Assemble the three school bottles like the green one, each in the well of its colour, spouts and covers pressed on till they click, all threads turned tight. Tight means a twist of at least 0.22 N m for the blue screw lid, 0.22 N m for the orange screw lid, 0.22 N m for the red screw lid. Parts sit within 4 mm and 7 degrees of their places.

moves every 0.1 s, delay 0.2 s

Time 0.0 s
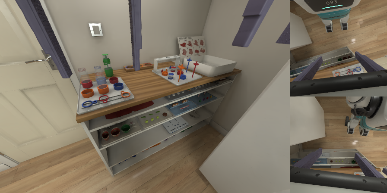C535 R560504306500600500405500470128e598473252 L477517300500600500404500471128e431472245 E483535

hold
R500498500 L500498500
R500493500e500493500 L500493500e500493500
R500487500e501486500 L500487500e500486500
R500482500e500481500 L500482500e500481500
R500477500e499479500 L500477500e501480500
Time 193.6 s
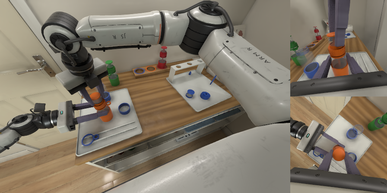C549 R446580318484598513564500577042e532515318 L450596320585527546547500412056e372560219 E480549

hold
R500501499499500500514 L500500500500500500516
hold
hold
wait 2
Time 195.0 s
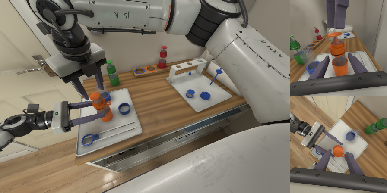C549 R448566318479597514557501582056e535510318 L446594317585527546548500412072e371559217 E480549

R524481505506478514500 L493444499499495501500
R520501504504478514500 L502443514499495501500
R509522503503479515500 L509449530500495500500
R498533501502479515500e536542502 L514460544500494500500e502488538
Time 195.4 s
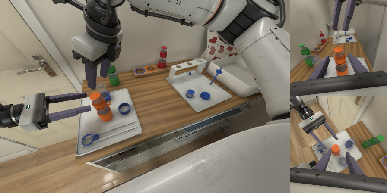C549 R457554320454588513528501596058e557511322 L440573315581528551553500415072e368549208 E480549

R490535499501479515500 L517473554499494500500
R483532497500480515500 L520484559500494500500
R476528496499480514500 L521494562500494501500
R477525496498483512500 L520500562500493501500
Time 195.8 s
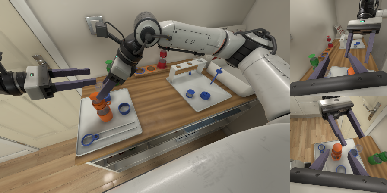C549 R455568320433574497495500600072e573529323 L446557336577529557560500420072e369543223 E480549

R482526496498489508500 L519505562500493500500
R490526498500495504500 L519509562499493500500
R496524499500498502500 L519512562499493501500
R500517500 L518514560500493501500
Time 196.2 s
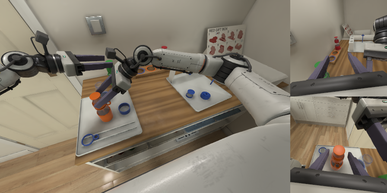C549 R446581318425563479474500596072e571547322 L457557366571530564567499426072e383542253 E480549

R501508500 L515515556500494501500
L510513546500495501500
L506511533500496501500
L502508520500497500500
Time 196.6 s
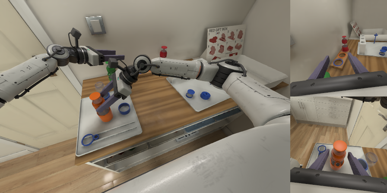C549 R446586318424562479473500596072e571550321 L463561388566531569572500431072e397543267 E480549

L500505508
hold
L500501500500499500500
hold
